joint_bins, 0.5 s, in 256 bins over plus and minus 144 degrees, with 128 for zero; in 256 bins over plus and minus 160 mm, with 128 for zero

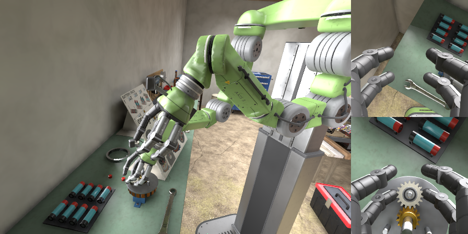R joints -23 6 29 63 149 76 -94, 638 -2 94, 56 7 -82, 13 -99 0, 29, tips 18 -23 146, 18 23 146, -18 24 147, -18 -24 147. L joints 0 -13 84 57 143 114 -128, 620 199 347, 57 0 -82, 0 -100 0, 39, tips 19 28 146, 18 -28 147, -18 -28 147, -18 28 146. Torso joints 814. Base. Camera 690 565 564, -32 -87 -36, -94 32 8

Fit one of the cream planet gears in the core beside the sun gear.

128 128 128 128 128 127 128 69 128 126 128 128 131 128 128 130 128 128 126 129 128 128 128 128 128 128 128 80 128 128 128 128 128 128 128 128 128 128 128 128 128 128 128 128
